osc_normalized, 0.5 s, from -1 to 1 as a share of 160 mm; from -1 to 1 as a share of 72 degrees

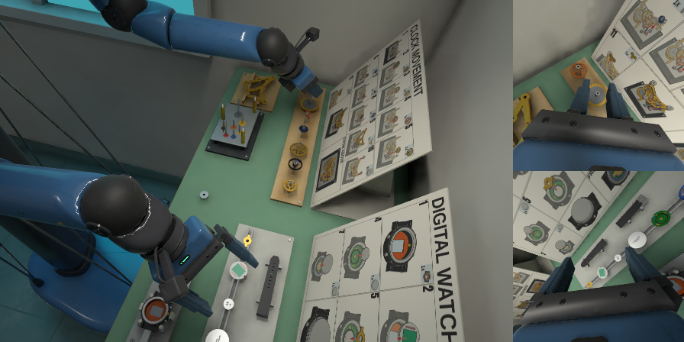R 468 -355 986, 60 -22 -77, -71 -59 -39, 94. L 702 173 941, 60 31 -74, 46 -89 0, 32. Base. Camera 478 -520 1520, 8 58 -81, 100 -6 5

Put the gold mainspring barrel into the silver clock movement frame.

[0.000, 0.000, 0.000, 0.000, 0.000, 0.000, -1.00, 0.018, 0.001, -0.159, 0.000, 0.000, 0.000, 0.62, 0.000, 0.000, 0.000]
